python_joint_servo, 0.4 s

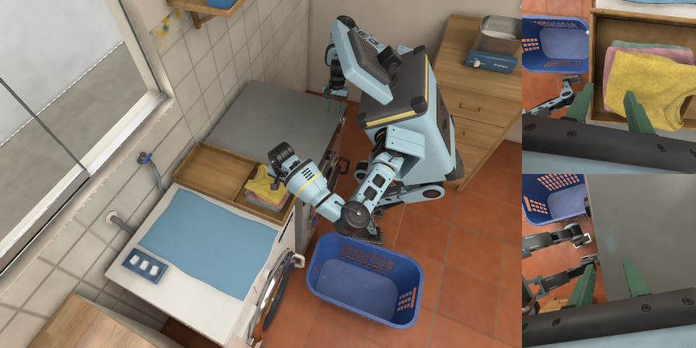R joints 137 35 -86 135 -76 75 18, 330 -54 938, -1 27 -96, 99 -12 -4, 40. L joints 134 76 -83 107 99 -107 -75, 444 432 967, -1 -1 -100, 95 -31 -1, 46. Torso joints 322. Base. Camera 244 1070 2023, 24 -53 -82, -95 -28 -10
right.servo_j([2.399, 0.607, -1.508, 2.353, -1.318, 1.301, 0.318])
right.gripper.move(0.040)
left.servo_j([2.346, 1.326, -1.440, 1.876, 1.731, -1.872, -1.308])
left.gripper.move(0.046)
torso.move(0.322)
base.move(0.000, 0.000, 0.000)

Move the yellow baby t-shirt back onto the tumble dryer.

left.servo_j([2.310, 1.331, -1.452, 1.854, 1.700, -1.834, -1.353])
